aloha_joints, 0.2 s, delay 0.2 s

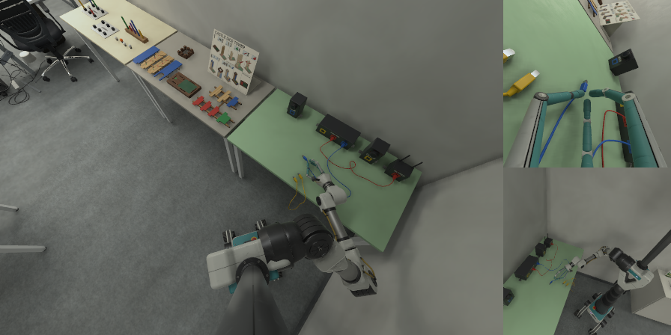R joints -45 29 25 123 41 -20 56, 413 -510 41, 90 -2 -44, 20 -87 45, 11, tips 0 -13 198, 10 6 199, -10 6 198. Torso joints 398. Base. Camera 41 -25 1099, 38 -11 -92, -28 -96 0
[-0.793, 0.507, 0.431, 2.145, 0.712, -0.348, 0.981, 0.06, 0.000, -0.013, 0.198, 0.010, 0.006, 0.199, -0.010, 0.006, 0.198, 0.398, 0.000, 0.000, 0.000]

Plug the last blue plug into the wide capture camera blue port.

[-0.706, 0.558, 0.360, 2.049, 0.735, -0.322, 0.957, 0.08, 0.000, -0.014, 0.200, 0.012, 0.007, 0.199, -0.012, 0.007, 0.199, 0.398, 0.000, 0.000, 0.000]
